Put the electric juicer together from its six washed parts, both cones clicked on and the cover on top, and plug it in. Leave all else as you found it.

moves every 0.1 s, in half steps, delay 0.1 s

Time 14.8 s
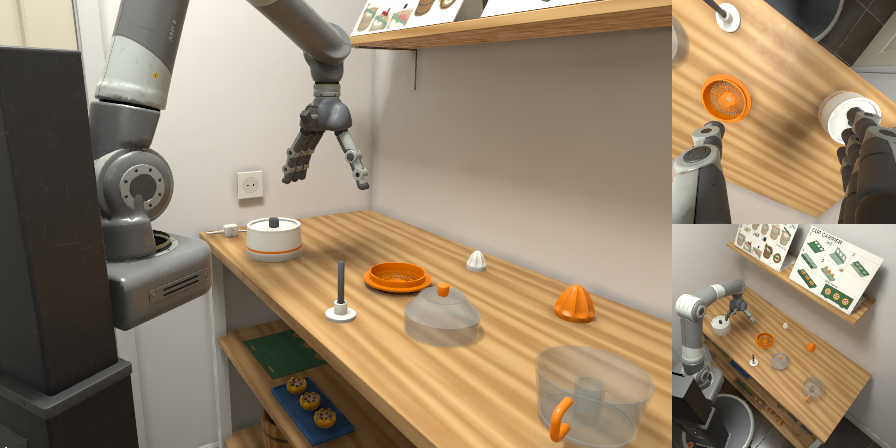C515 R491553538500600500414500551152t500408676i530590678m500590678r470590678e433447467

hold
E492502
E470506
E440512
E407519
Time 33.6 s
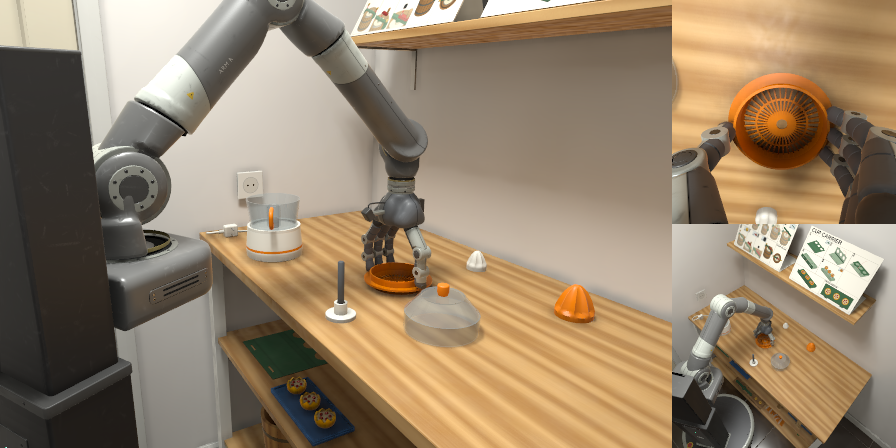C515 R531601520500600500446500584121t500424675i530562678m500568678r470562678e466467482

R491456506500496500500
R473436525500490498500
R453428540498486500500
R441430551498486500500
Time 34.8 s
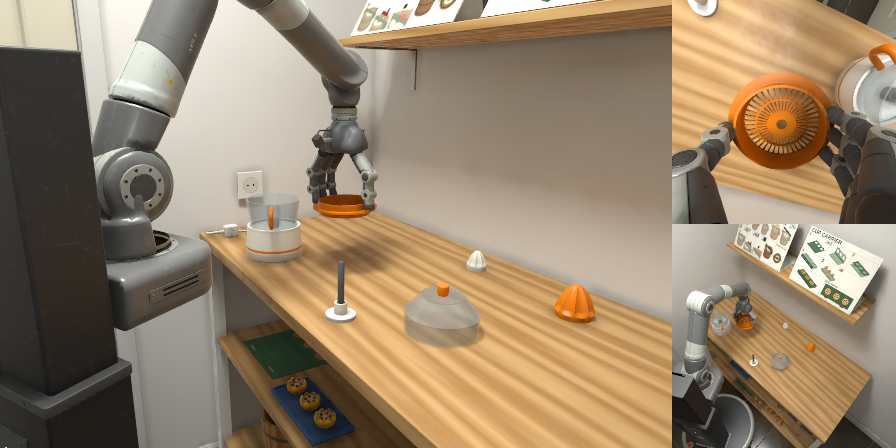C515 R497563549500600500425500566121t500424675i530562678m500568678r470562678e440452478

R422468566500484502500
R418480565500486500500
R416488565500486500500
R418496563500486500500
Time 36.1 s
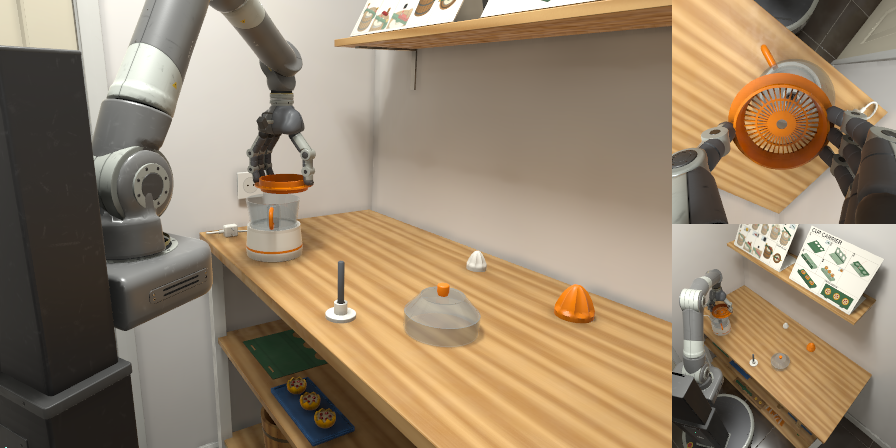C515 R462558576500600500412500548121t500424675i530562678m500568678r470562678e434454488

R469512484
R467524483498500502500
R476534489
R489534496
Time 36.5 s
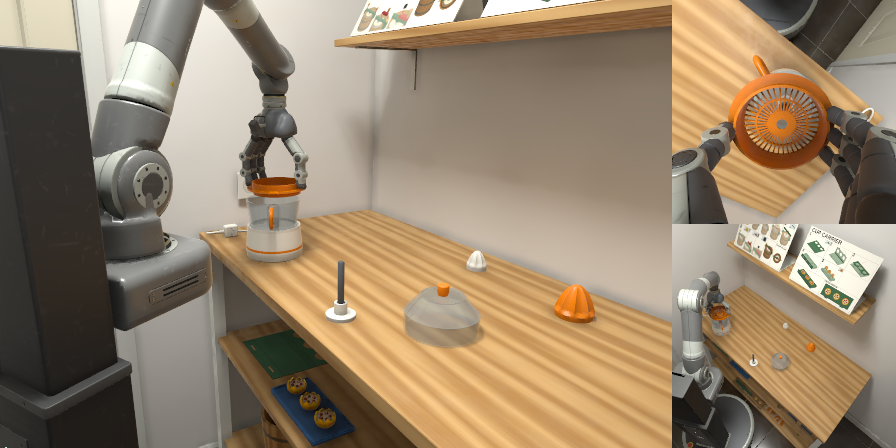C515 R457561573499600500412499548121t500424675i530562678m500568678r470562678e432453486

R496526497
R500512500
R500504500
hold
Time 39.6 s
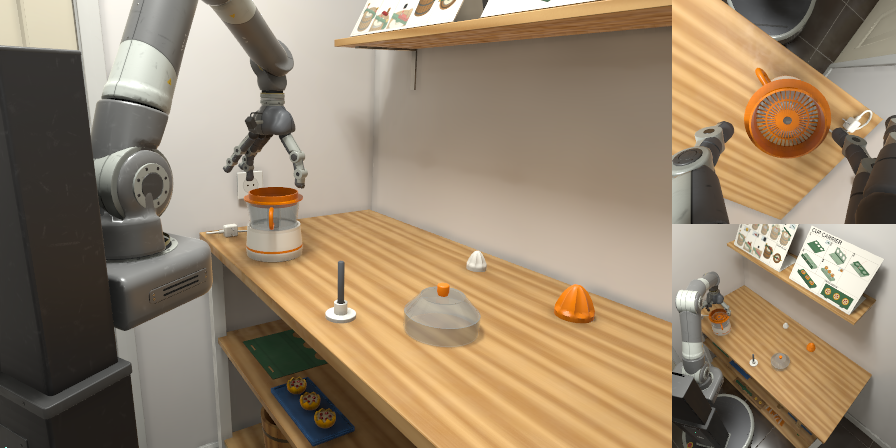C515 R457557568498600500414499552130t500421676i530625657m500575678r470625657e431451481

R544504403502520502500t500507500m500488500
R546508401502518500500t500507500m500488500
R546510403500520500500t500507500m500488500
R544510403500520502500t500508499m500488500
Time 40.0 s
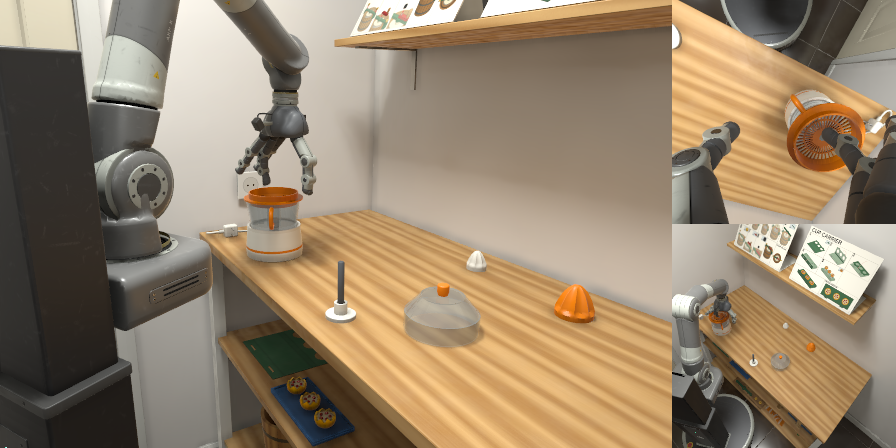C515 R468558544497600503424496565105t500430676i530625657m500559678r470625657e426445464

R544512403502520502500t500509499m500488500
R544514403502520502500t500509500m500488500
R544516403500520500500t500509500m500488500
R544516405500520500500t500510500m500488500
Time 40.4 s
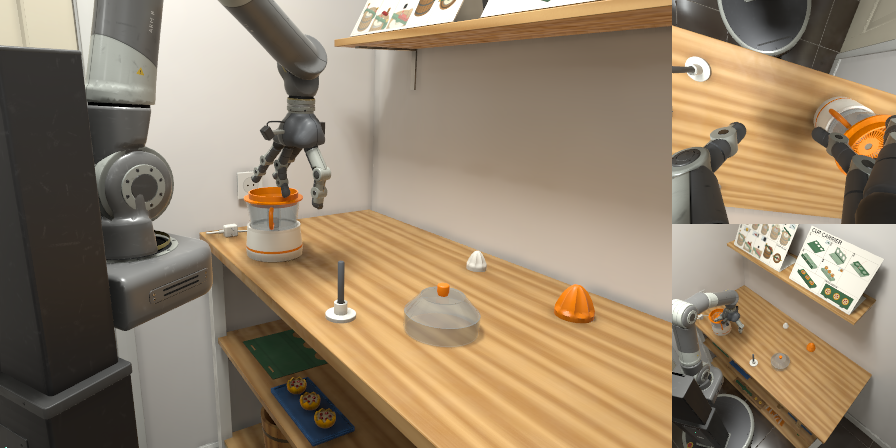C515 R478561522496600505436494576083t500439676i530625657m500545678r470625657e423443455

R544516405500520502500t500510500m500488500
R544516403500520502500t500510500m500488500
R544518403500520500500t500511500m500495500
R544518405502520500500t500512500m500495500
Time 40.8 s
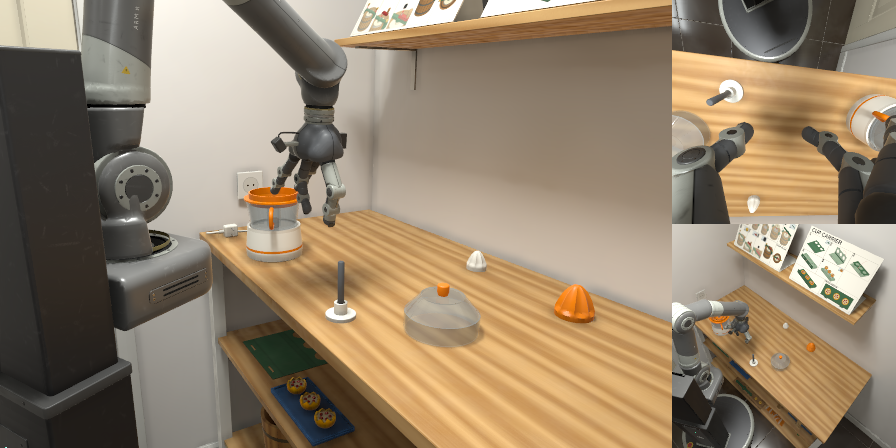C515 R487564504496600506447492584061t500448676i530625657m500533678r470625657e422442451

R541524406502518500500t500512500
R540530414500518500500t500512500
R529528436500514500500t500512500
R518524459500510500500t500502499i500499501m500495499r500499501
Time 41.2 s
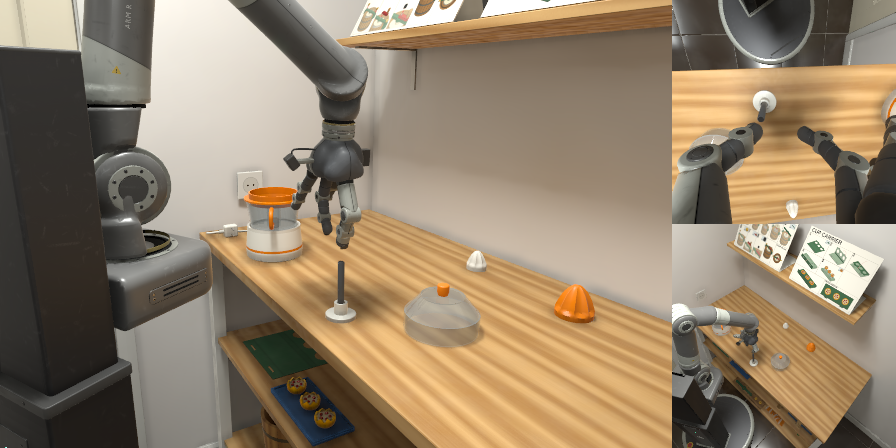C515 R496569483496600509460490591044t500461676i530625657m500528678r470625657e424443449

R508514481498506500500t500503500i500501500m500499500r500500499
R501504496t500503499i500500501m500497499r500499500
Rt500508499i500495504m500492498r500496503
R500500500t500501500i500499500m500501500r500501499
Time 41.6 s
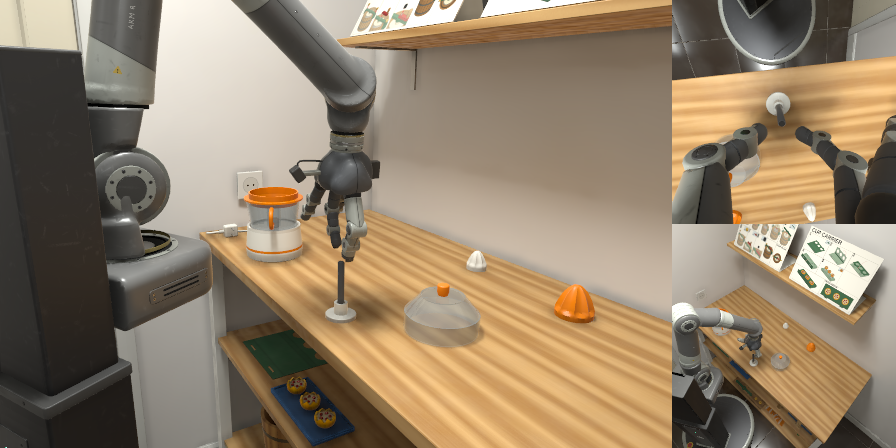C515 R498573477496600509465490593035t500467676i530624657m500525678r470623657e426443450

R502502500t500503499i500498501m500494499r500499501
R502514500t500504500i500503497m500500501r500503498
R500526502m500499501r500502499
R500536502500498500500t500503501
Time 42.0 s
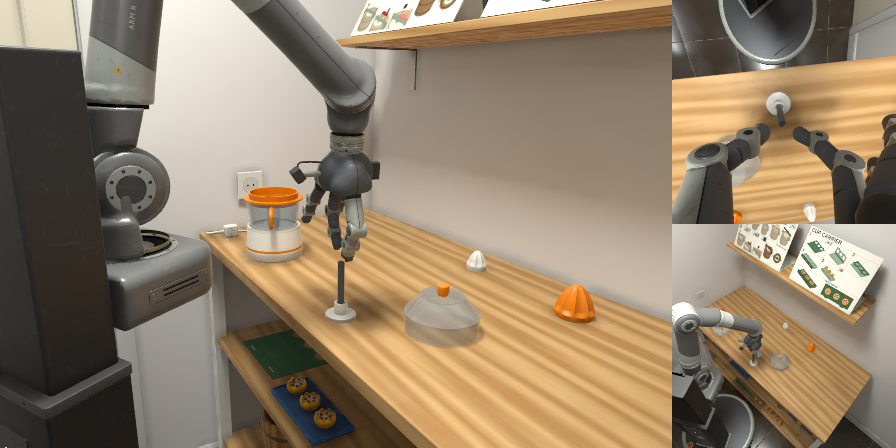C515 R499574477496600509464491593027t500470675i530622658m500521677r470623658e427443450

R500540500t500503501m500496501
R500532500t500504500
R500520500t500505500i500501500m500495500
Rt500505500m500494500
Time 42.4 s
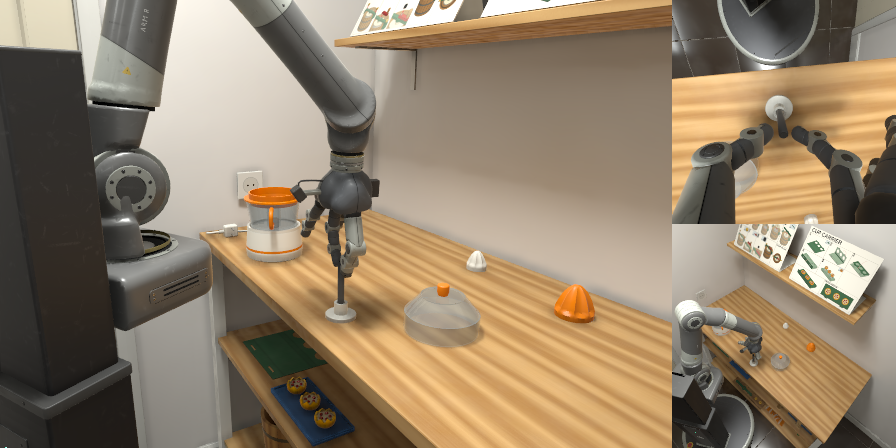C515 R499583478496600508464491593020t500475676i530624657m500519678r470625657e433444454

Rt500505500m500494500
Rt500505500m500494500
R500500500t500505500m500494500
Rt500502499m500496498
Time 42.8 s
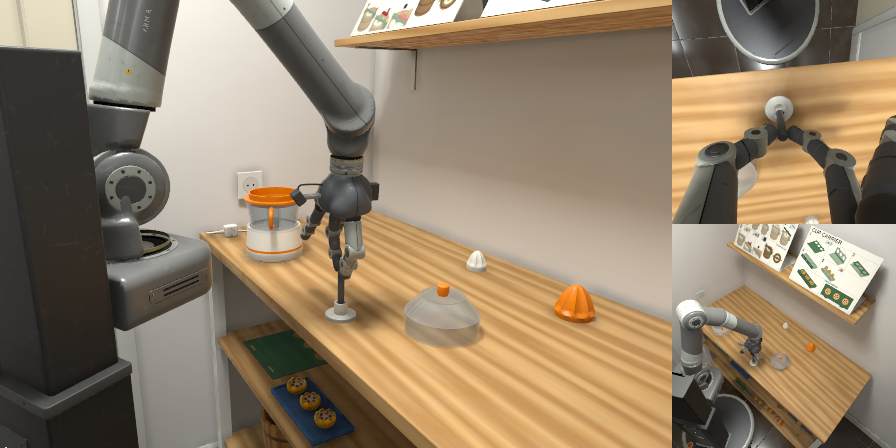C515 R498583478496600509464491593010t500480676i530625657m500513679r470625657e433444454

Rt500505498i500497503m500489495r500497502
Rt500509496i500493506m500483492r500493506
Rt500511496i500491508m500482492r500492506
Rt500512495i500492507r500492506
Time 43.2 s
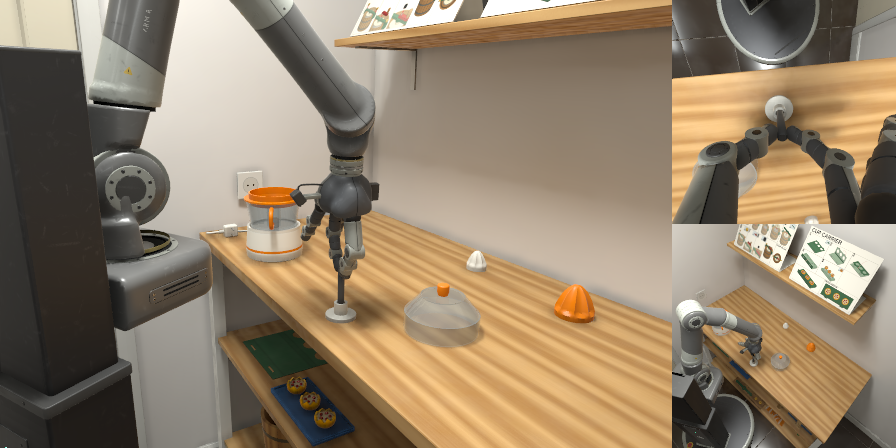C515 R498583478496600509464491593008t500481676i530621660m500512678r470621660e433444454

Ri500492506r500492506
Ri500492506r500492505
Rt500511496i500494504r500492505
R500498500r500492505
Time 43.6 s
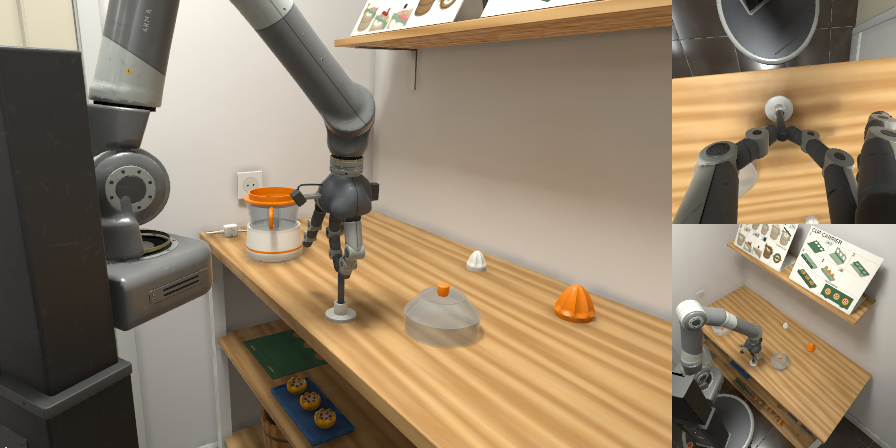C515 R498583478496600509464491593007t500481675i530610669m500511678r470612667e433444454

R500482500r500492505
R500464502i500497502r500492505
R496448507500496500500i500495503r500492504
R490440518500492500500r500493503
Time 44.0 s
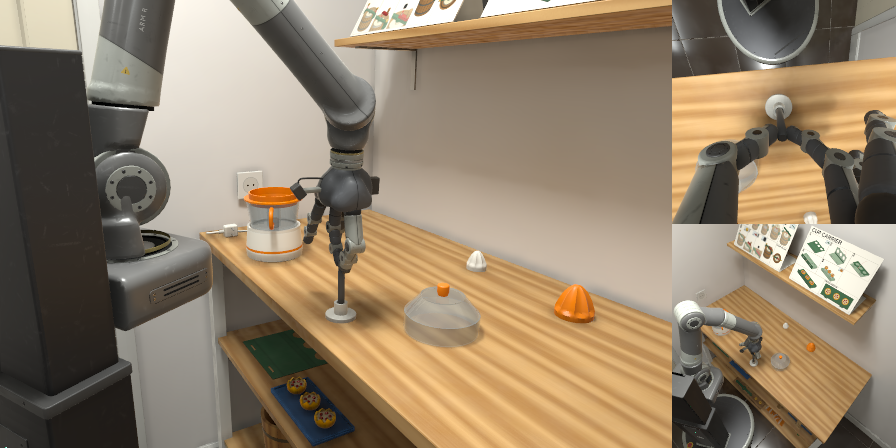C515 R498578478496600509463491592007t500481675i530607671m500511678r470602673e428443451

R480440547500488500500i500498501r500495502
R469446571500484500500i500498501r500496502
R463452582500482502500
R460458586500482502500
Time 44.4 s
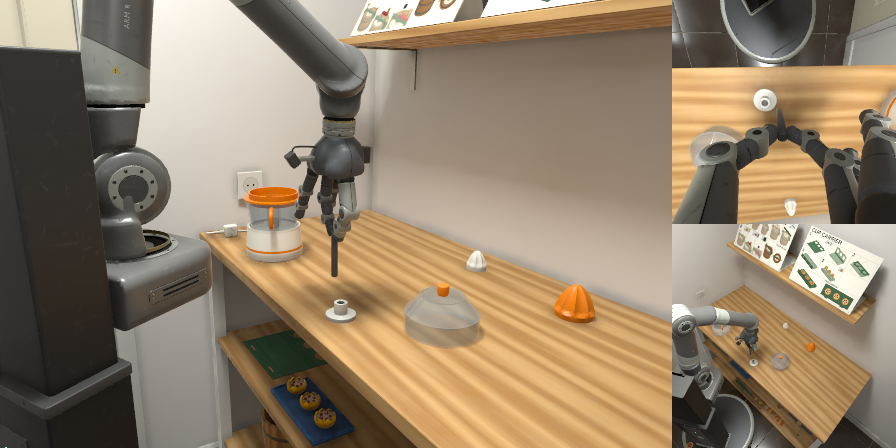C515 R493565490496600508454491588007t500481675i530603673m500511678r470595676e420442448

R462460586500482500500i500498501
R462460586502482500500
R462460586502482502500
R460462588500482502500i500498501
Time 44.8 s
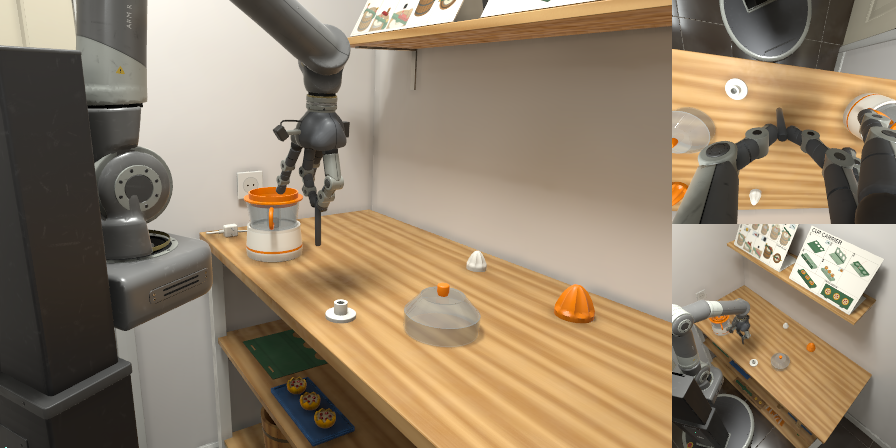C515 R485557507495600507443491582007t500481675i530602674m500511678r470594677e419442449

R460464590500482500500
R460464588502482500500
R462464586502482500500
R462464586502482500500
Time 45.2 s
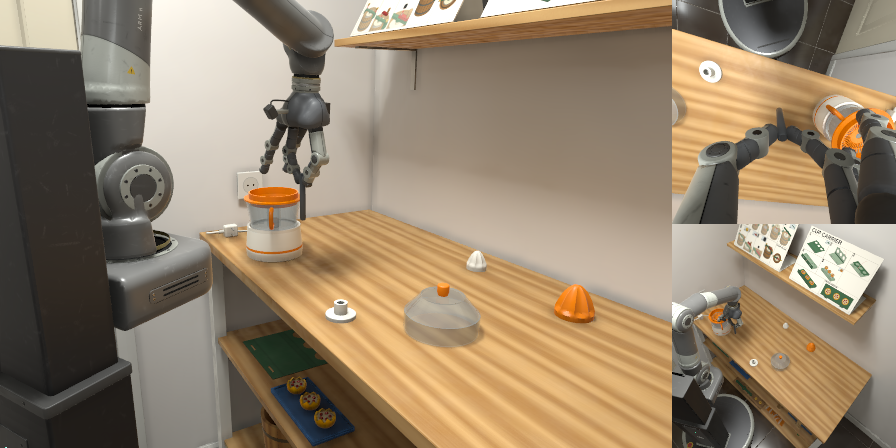C515 R475547529494600506431491572007t500481675i530600674m500511678r470594677e421443454

R460464588502482502500
R460464590500482502500
R462472590500482500500
R459482592502482500500
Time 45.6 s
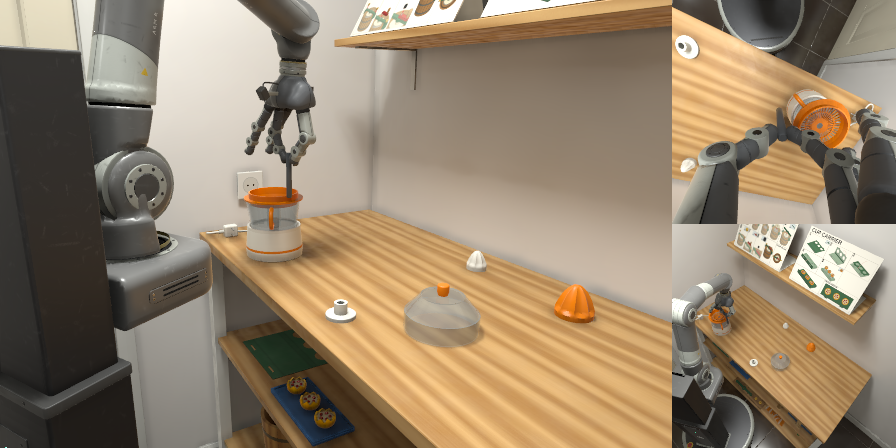C515 R466539549493600505421491561007t500481675i530600674m500511678r470594677e425445464

R460496590502482500500
R463506584502484500500
R471512565502488500500
R481514543502490500500
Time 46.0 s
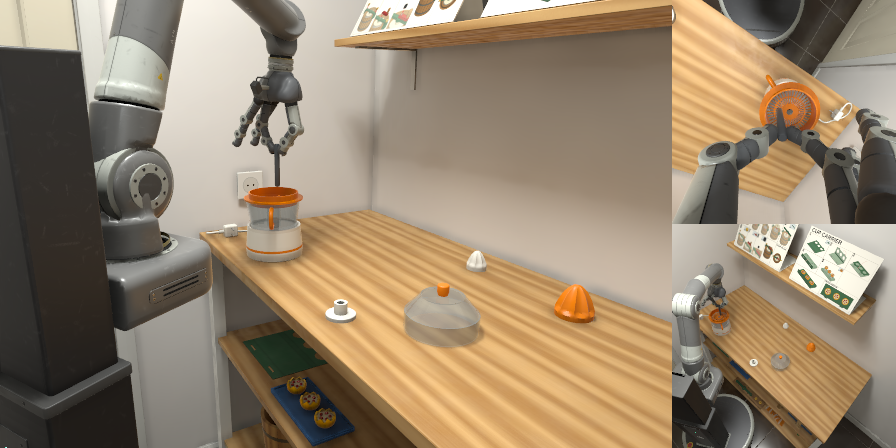C515 R458539568492600504414491551007t500481675i530600674m500511678r470594677e430449476

R492508519
hold
hold
hold
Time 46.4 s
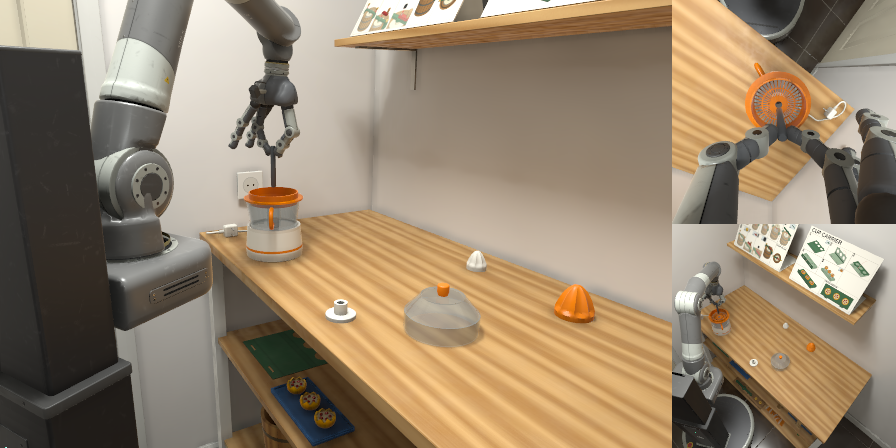C515 R456540572492600504413491548007t500481675i530600674m500511678r470594677e430449478

R500500500
R500508502
R497522504498500498500
R497536504496500497500
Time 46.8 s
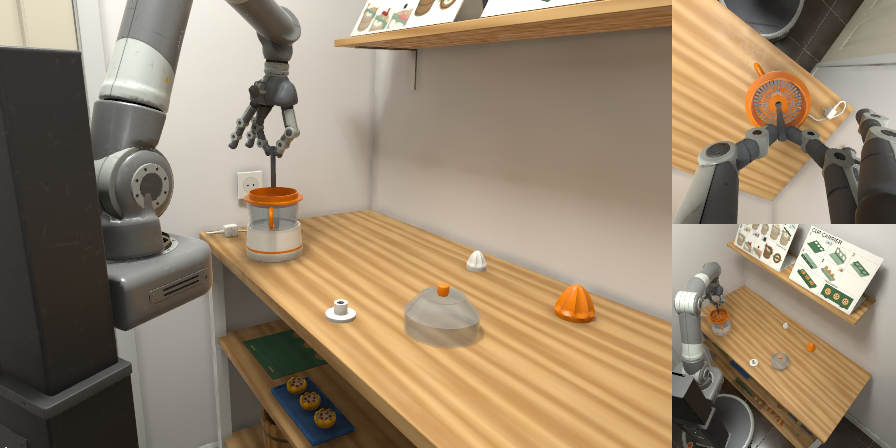C515 R456542572492600504413491548007t500481675i530600674m500511678r470594677e430450479

R498542502
R500544500
R500544498
R500544498
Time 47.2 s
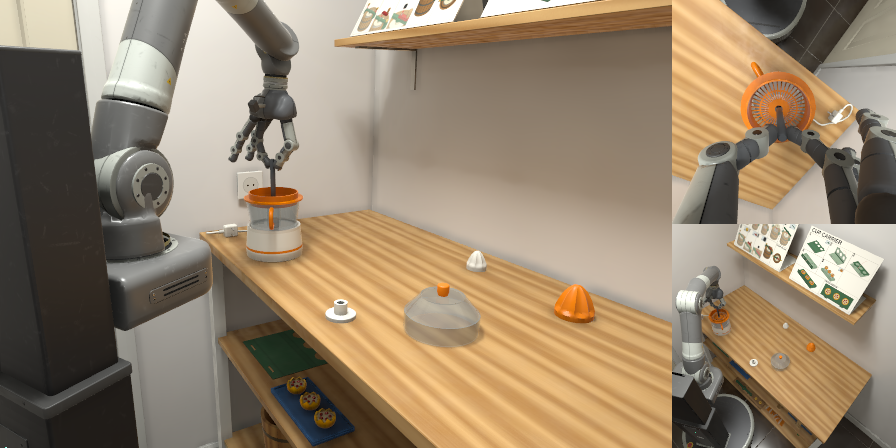C515 R456551573493600503413492548007t500481675i530600674m500511678r470594677e432451482

R500544498
R500542498
R500542498
R500538498
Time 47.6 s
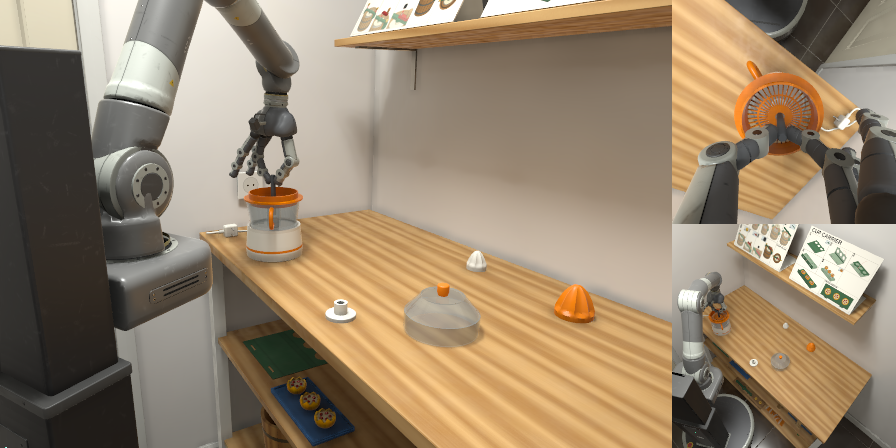C515 R456560572493600503413492548007t500481675i530600674m500511678r470594677e433452484

R500528500
R500516500
hold
hold
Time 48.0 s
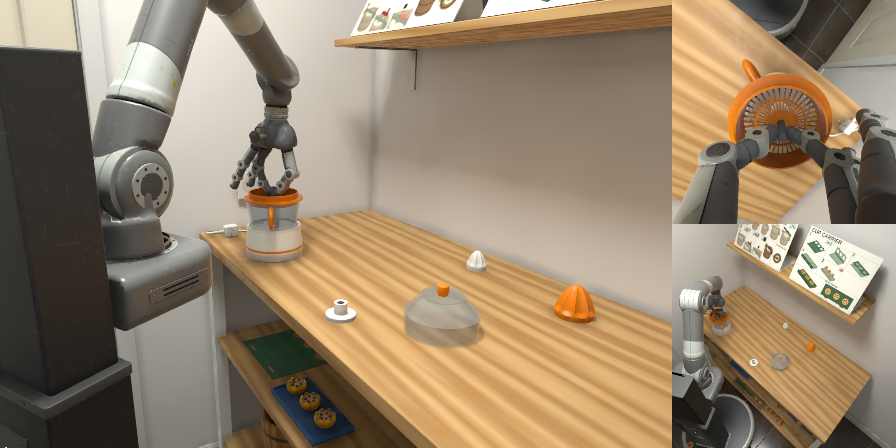C515 R456567572493600503413492548007t500481675i530600674m500511678r470594677e434454486

R500500498
hold
Rt500506498m500491497
R500498500t500500499m500499500
Rt500498500m500501500
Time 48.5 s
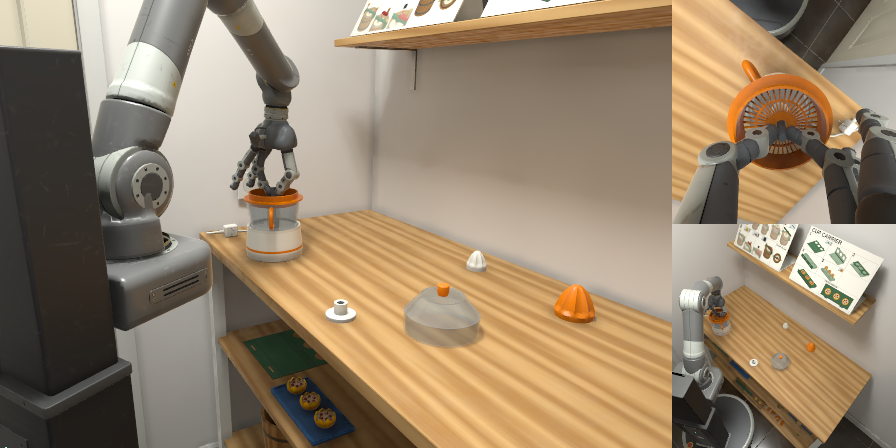C515 R456566572493600503413492548008t500481675i530600674m500512678r470594677e434453486

R500498500t500497500m500503500
R500496500t500497500m500504499
Rt500493500i500507496m500511499r500509496
R500498500t500494500i500514491m500509500r500519490
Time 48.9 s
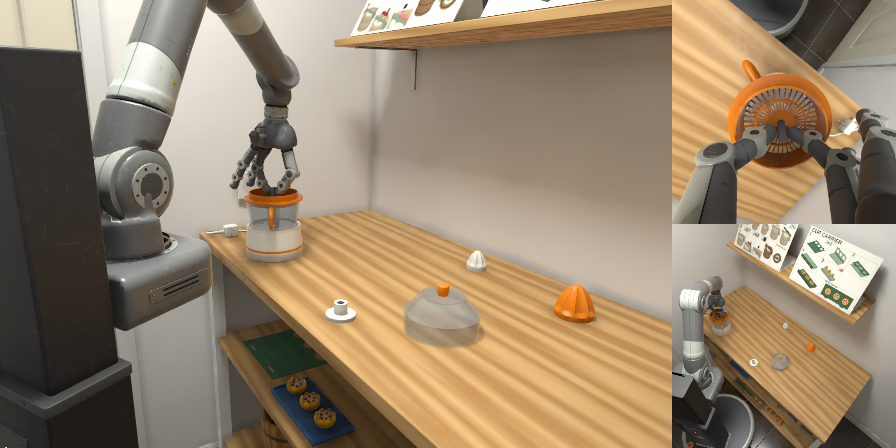C515 R456566572493600503413492548017t500477676i530601674m500517678r470595676e434453486

Rt500498500i500519487r500520489
Ri500517488r500516490
Ri500512491r500510492
Ri500507494r500506495
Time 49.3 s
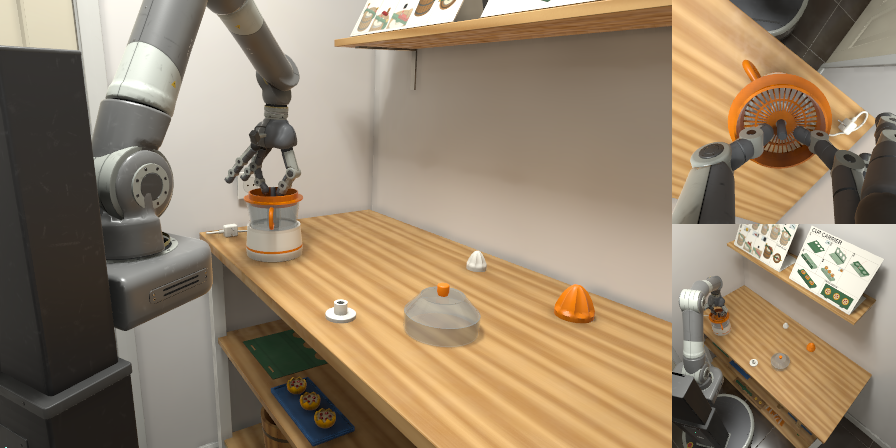C515 R456566572493600503413492548026t500474676i530621660m500523678r470616664e434453486

R500488500r500505496
R500470500r500505496
R506458499t500492500i500503497m500509500r500505496
R517454495498504500500t500483500m500517500r500505495
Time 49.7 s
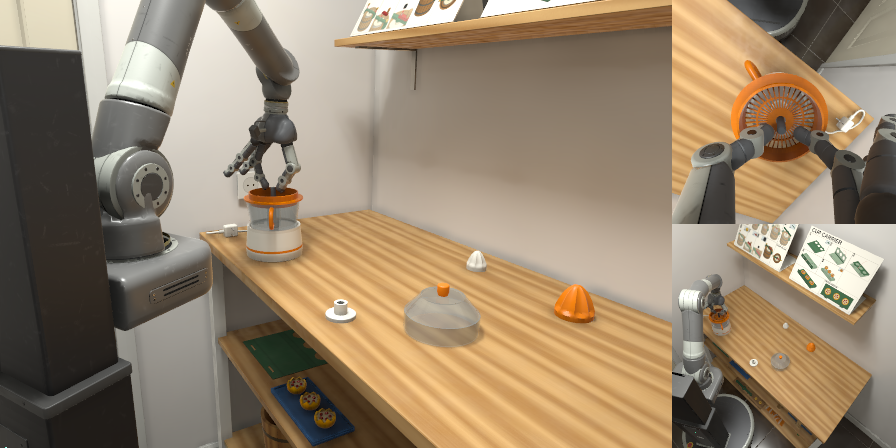C515 R456560572493600503413492548028t500474676i530621660m500524678r470620661e433452484

R543466490498508498500t500482500i500505496m500518500r500504496
R573488484501508496500r500504496
R592504480503510496500i500503497r500503497
R600514477500512498500e523508507
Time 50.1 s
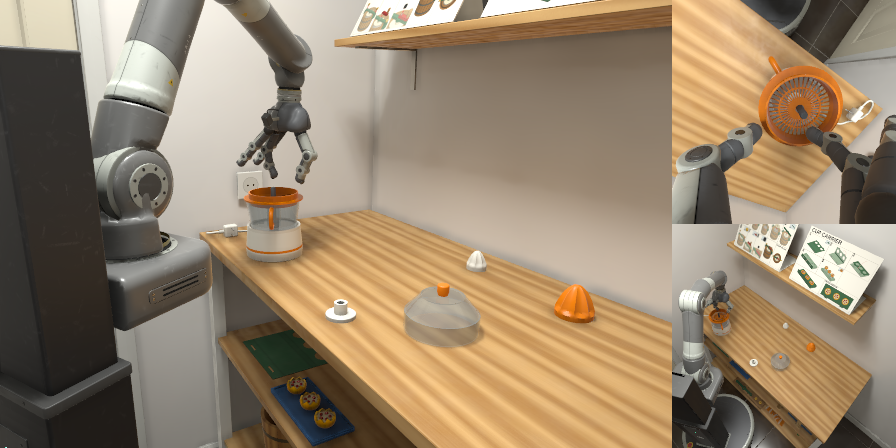C515 R471556569495600504416494554061t500457676i530625657m500542678r470620661e436452482

R600518477500512498500
R600520477501512496500r500503497
R600522477501512494500r500503497
R600524477501512494500
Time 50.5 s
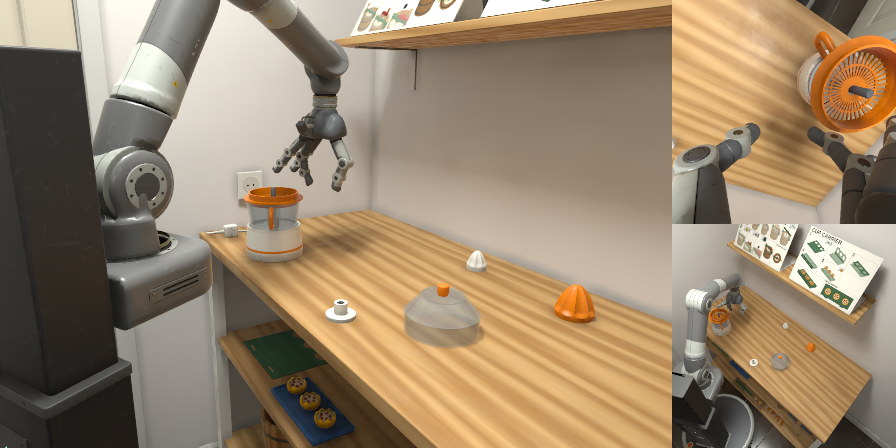C515 R493561564498600505421495561063t500456676i530625656m500542678r470618662e443455485

R598526479501512494500r500503497
R598526479503512496500r500503497
R598526479503512496500r500503497
R598528479501512494500r500504496
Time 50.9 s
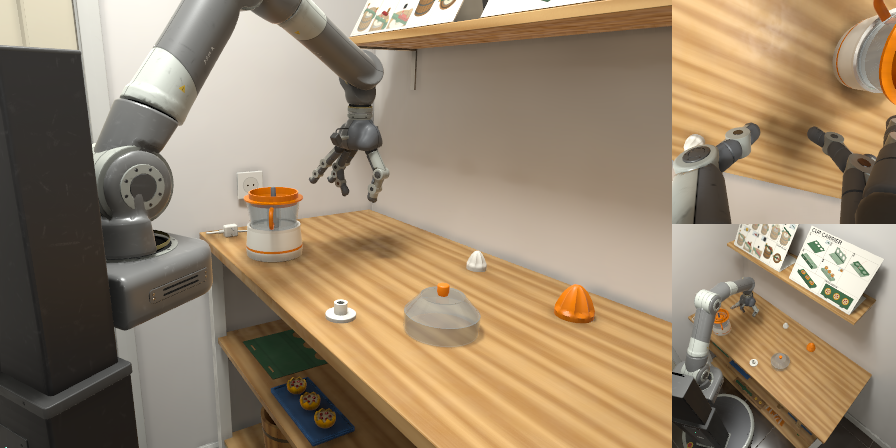C515 R516566559501600506427496568063t500456676i530625656m500542678r470616664e453461487

R598530481501512494500
R598528481501512494500r500506495
R600528479501512494500
R598530479503512496500
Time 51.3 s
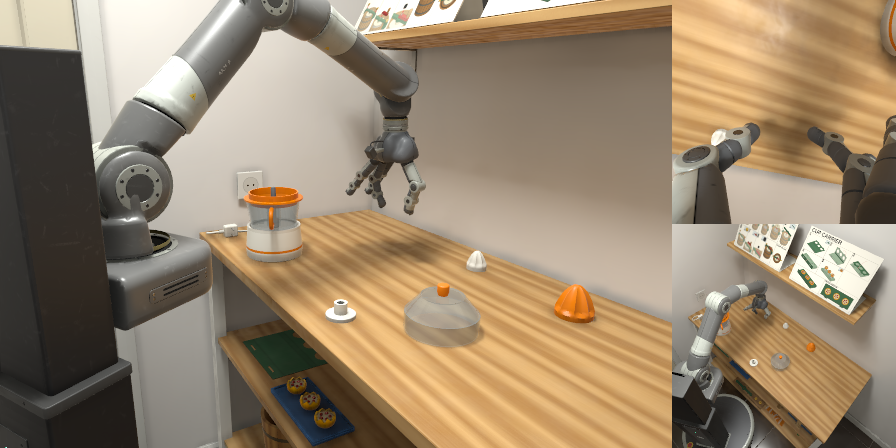C515 R538573555505600506434499575063t500456676i530625656m500542678r470617664e464470491

R598530479503512496500r500505496
R598530479501510494500r500505496
R598528481501510494500r500505496
R598528481503512495500r500505496
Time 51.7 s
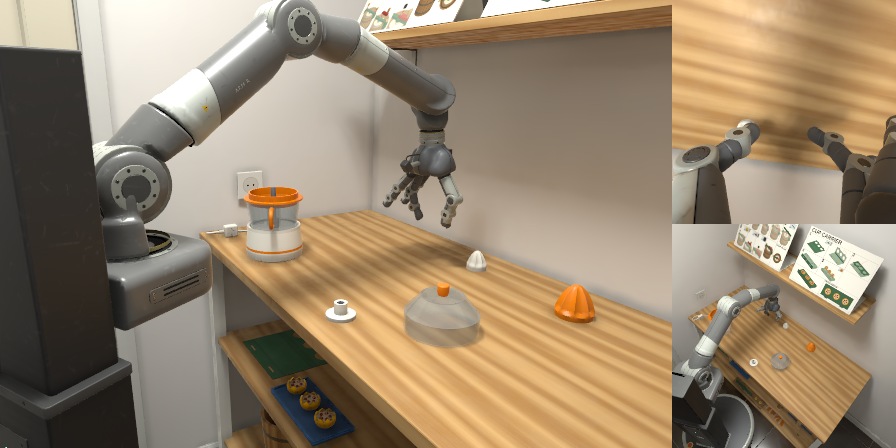C515 R557579550507600506440499580063t500456676i530625656m500542678r470621661e474479492

R598532481503512495500
R593534482501512494500
R576534485501510494500r500502498
R553530490501506496500
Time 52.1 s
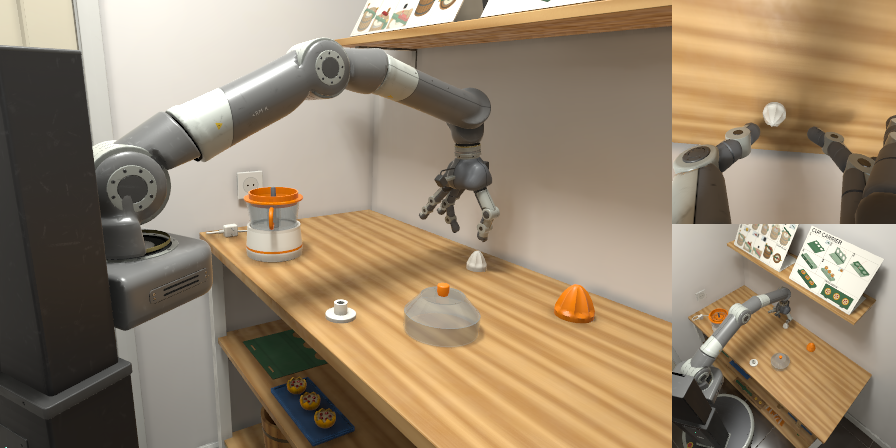C515 R580587546511599506448500585063t500456676i530625656m500542678r470623659e488500493

R529518496503504496500
hold
R500500500
hold
